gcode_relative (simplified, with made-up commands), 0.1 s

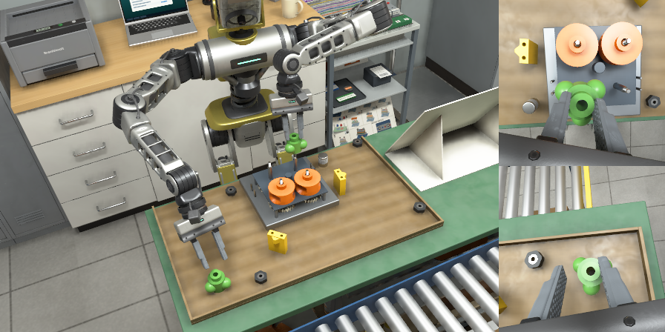R 687 -262 106, 57 14 -81, 24 -97 -1, 39. L 414 40 204, 24 -3 -97, -15 -99 -1, 27. Base. Camera 1457 -288 1065, -74 14 -66, 26 96 -9

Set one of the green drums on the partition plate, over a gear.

T1 G91 G1 X0.6 Y-0.9 Z-0.8 A0.1 B0.1 C0.2 S39.4
T2 G91 G1 X0.0 Y0.0 Z0.0 A0.0 B0.0 C0.0 S16.3
